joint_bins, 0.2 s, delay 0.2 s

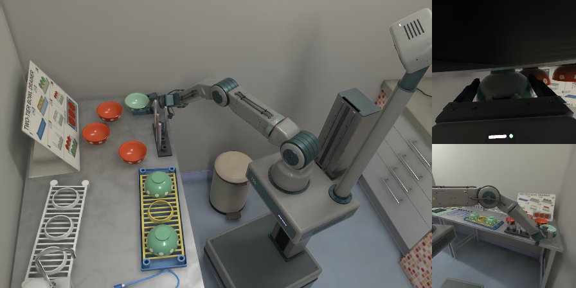R joints 74 82 -2 54 -65 -43 -136, 407 -745 827, 78 -52 -35, 56 83 1, 108. Torso joints 565. Base. Camera 845 584 2047, -40 -56 -72, -87 47 11

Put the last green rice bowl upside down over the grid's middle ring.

130 113 133 141 122 132 130 226 129 128 128 128
